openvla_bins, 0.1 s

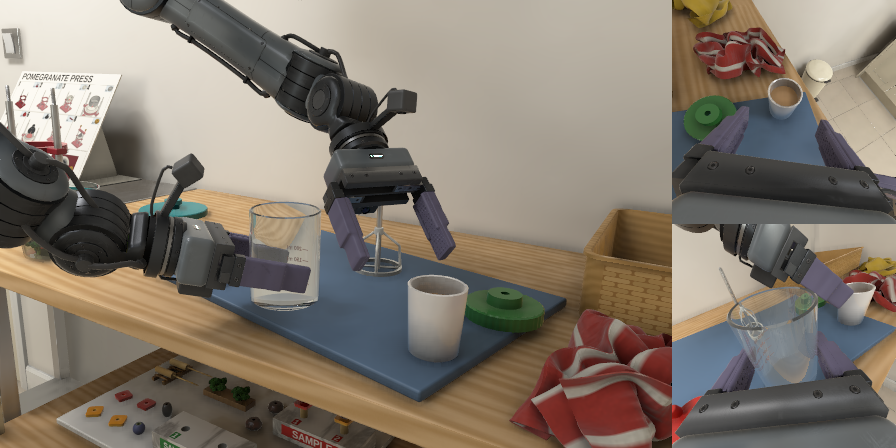R -57 47 651, 91 18 38, 33 24 -91, 80. L 70 27 603, 30 82 -49, -91 8 -41, 94. Base. Camera 275, 3 -97 -25

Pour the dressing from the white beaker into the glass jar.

130 128 129 128 137 131 168 128 128 128 128 128 128 255 128 128 128
